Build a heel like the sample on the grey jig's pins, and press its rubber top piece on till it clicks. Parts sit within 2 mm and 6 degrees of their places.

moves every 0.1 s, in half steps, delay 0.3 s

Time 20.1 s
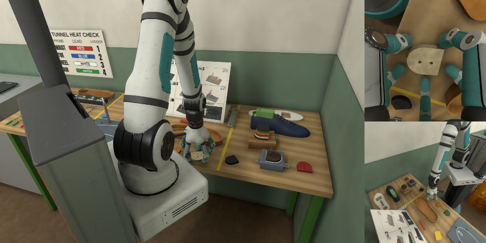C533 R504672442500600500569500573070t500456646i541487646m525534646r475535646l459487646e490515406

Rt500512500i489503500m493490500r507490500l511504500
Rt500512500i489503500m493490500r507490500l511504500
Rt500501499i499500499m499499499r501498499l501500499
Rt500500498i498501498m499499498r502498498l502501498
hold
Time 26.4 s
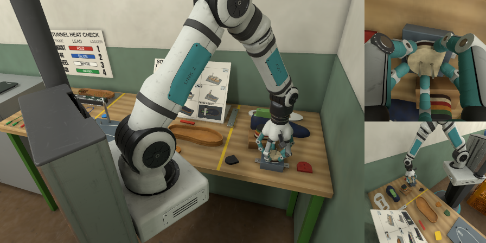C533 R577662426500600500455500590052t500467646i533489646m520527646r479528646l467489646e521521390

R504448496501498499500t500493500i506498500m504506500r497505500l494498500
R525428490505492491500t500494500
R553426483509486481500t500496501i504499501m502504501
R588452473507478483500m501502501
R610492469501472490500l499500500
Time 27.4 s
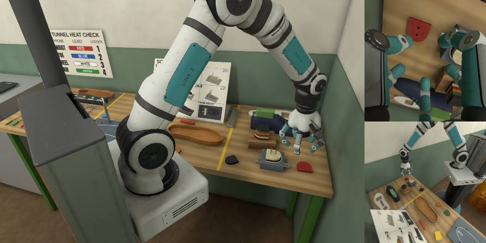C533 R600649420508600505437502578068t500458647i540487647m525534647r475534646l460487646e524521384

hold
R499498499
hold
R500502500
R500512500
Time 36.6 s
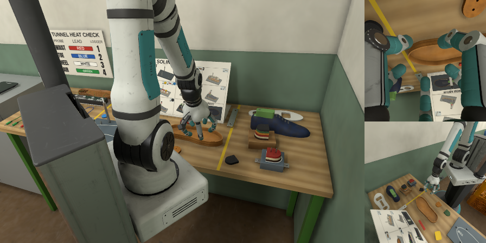C533 R504642447510597523489478597067t500458647i540487647m525534646r476533646l461487646e478502373

R453582514482482505500
R479578506
R496558502497498503500
R501528499
hold
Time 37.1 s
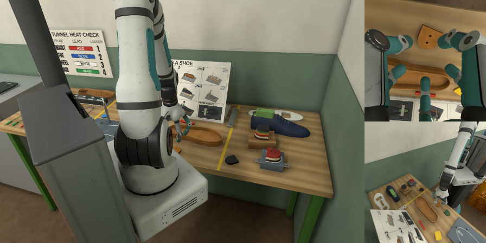C533 R480655454501600501459499591067t500458647i540487647m525534646r476533646l461487646e476508395

hold
R499512499
R499526499
R500538500
R501542499
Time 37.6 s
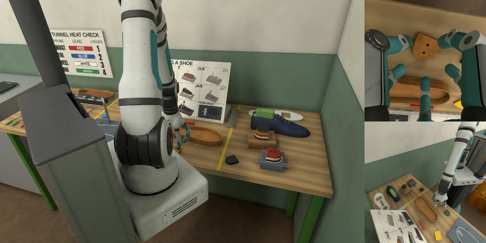C533 R480662454500600500458500591067t500458647i540487647m525534646r476533646l461487646e476512402

R500536497
R500524497
R500510497
hold
Rr499501501l499500501
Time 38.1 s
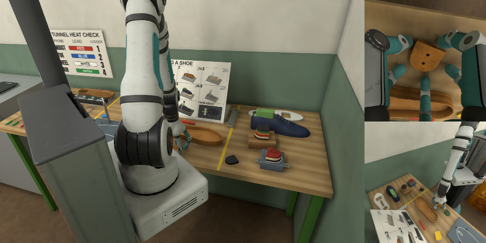C533 R480672454500600500458500591067t500458647i540487647m525534646r476533646l461487646e477517411

hold
Rt500502500i499500501m499499501r500500501l501500501
Rt500505500i496501500m497497500r502497500l504501500
Rt500509500i492503500m495494500r504494500l507502500
Rt500510500i489504500m493491500r506491500l511504500
Rt500511500i489504500m493490500r507491500l511504500
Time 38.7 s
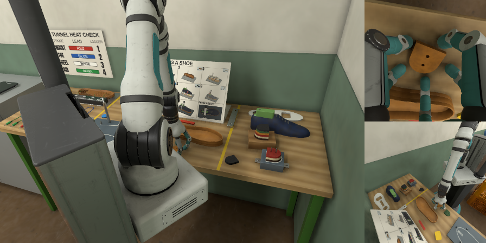C533 R480672454500600500458500591066t500459647i540487646m525533647r476533646l461487647e477517411

Rt500505500i489504500m493491500r507491500l511504500
Rt500500499i499500500m500500499r501500500l505502500
Rt500503499i498501499m498498499r502498499l501500500
Rt500506498i495502498m497496498r504496498l504501498
Rm496495498
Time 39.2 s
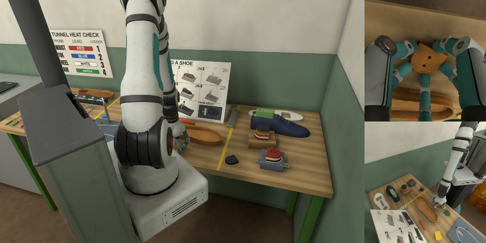C533 R480672454500600500458500591048t500468648i530490648m519526648r481525648l471491647e477517411

hold
hold
R501490496
R501466496
R505428497503502500500m497495498
R514402493507506498500t500504499
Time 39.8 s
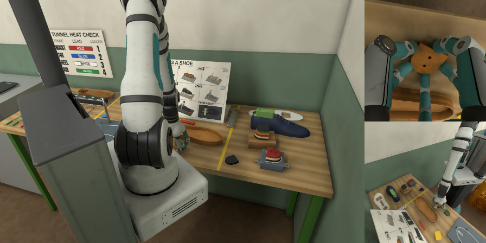C533 R480672454500600500458500591047t500469647i531490647m519526647r481526647l472491647e477517411

R537398485515516498500r504496498l503502499
R564408476523526499500
R586432469528536495500
R601454467529542494500
R611476465524544494500
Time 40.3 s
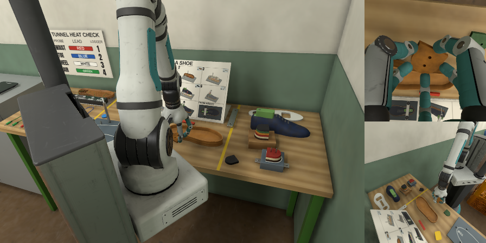C533 R485651452501600508466493594047t500469647i531490647m519526647r481526647l472491647e477507392

R617488464515546495500
R617498464507546498500
R617500464503546500500
R618500466503546500500
R618500466503548500500
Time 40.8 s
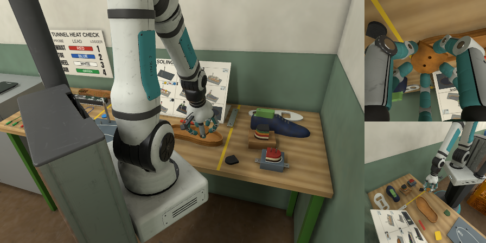C533 R511642445511596526499474597047t500469647i531490647m519526647r481526647l472491647e479502372

R618500466498548506500
R621500466492546512500
R623500467484544518500i494503498m498494498
R620504467479542524500
R616514469479534524500
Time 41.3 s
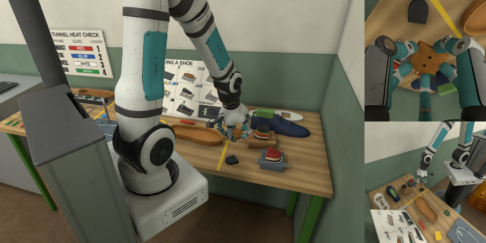C533 R542642436518596522540473587047t500469647i531490647m519526647r481526647l472491647e487503375

R606524471483524522500
R570534479489512512500
R535536488496504504500
R510522495
hold
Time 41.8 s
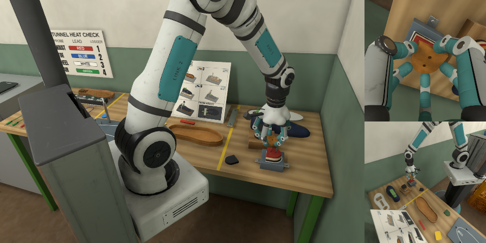C533 R574646427501600501571499570047t500469647i531490647m519526647r481526647l472491647e510512384

hold
Rm497495499l503501498
R499500499499502499500
R500502497
R500506497500502500500
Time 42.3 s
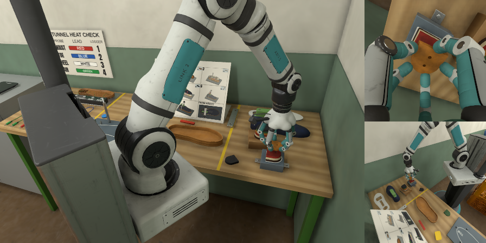C533 R577650426500600500571500570047t500469647i531490647m519526647r481526647l472491647e515516386

R500508497
R499508499
R499508499
R499510499
R500510497
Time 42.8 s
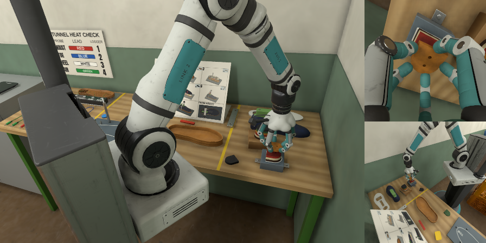C533 R577652426500600500572500569047t500469647i531490647m519526647r481526647l472491646e516517387

R500510497
R500508497
R499508499m497495498l502500500
R499510499
R499510499
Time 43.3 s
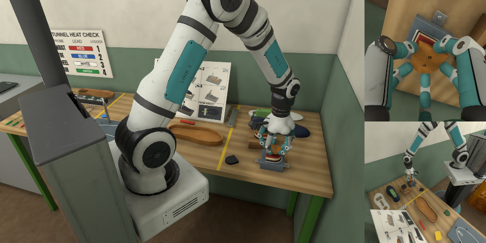C533 R577655426500600500572500569047t500469647i531490647m519526647r481526647l472491646e518518388

R500510497
R500508497
R500504497
hold
hold
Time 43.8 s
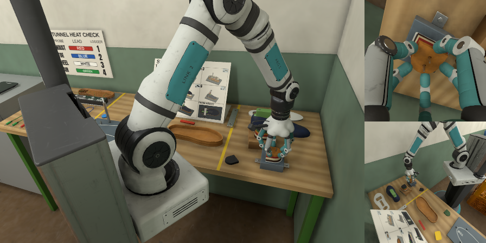C533 R577658426500600500572500569047t500469647i531490647m519526647r481526647l472491646e519519389

Rt500502499i497501499m499497499r502498499l501501500
R500500497t500501500i499500500m500500501r500500501l500501500
Rt500499500i501500500m500501500r500501500l499500500
R500498497i501500500m500501500r500501500
R499496499t500499500i501500500m501501500r499501500l499499500
R499492499t500498500i501500500m501501500r499501500l498499500
R499472499t500495500i504499500m503503500r497504500l495498500
R493448499501498499500t500492499i507497499m504505499r496506499l492498500
R462434507504494496500t500493499i507497499m504505499r496506499l492497500
R426434517508488491500l494498500
R398454528512476484500i502499500r499502500
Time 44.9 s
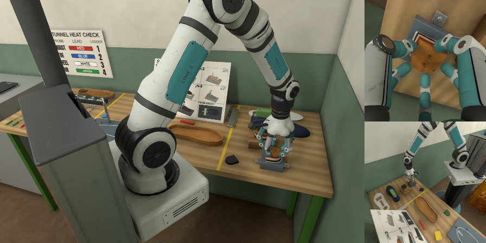C533 R577655426500600500572500569053t500466648i533490647m520529648r479528647l469490647e518518388

R382480531516464479500
R376496532517452478500
R376498532516446479500
R377498533512444484500
R377500533505442488500
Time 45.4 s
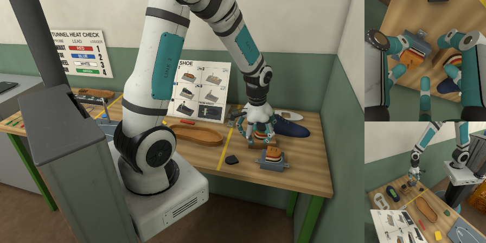C533 R557643432511599509558486580067t500459647i540487646m524533647r476534647l461487647e497506380

R379500534501442493500
R378500536498442496500
R378498536497442497500
R378498536497444497500
R379498537496444499500
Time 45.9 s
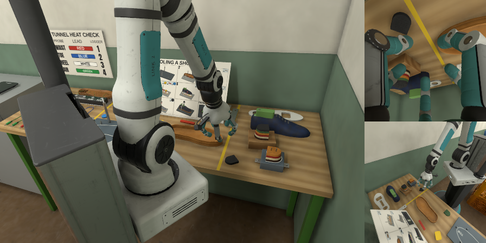C533 R524642442517595525509474596067t500459647i540487647m524534647r476534647l461487647e481502373

R378500539493442499500
R378500539487442499500
R378502539480442501500
R379514540473446500500
R383530538470450500500
